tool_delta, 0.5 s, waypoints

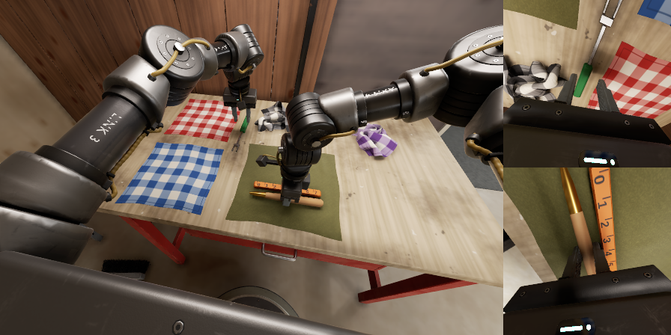R 105 502 296, 0 100 0, 17 0 98, 22. L -37 449 618, 2 99 14, -99 0 12, 38. Base. Camera 1339, 0 77 64, 100 0 0

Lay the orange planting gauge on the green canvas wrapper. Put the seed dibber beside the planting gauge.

R500500500500500500515 L501500500 B500500500
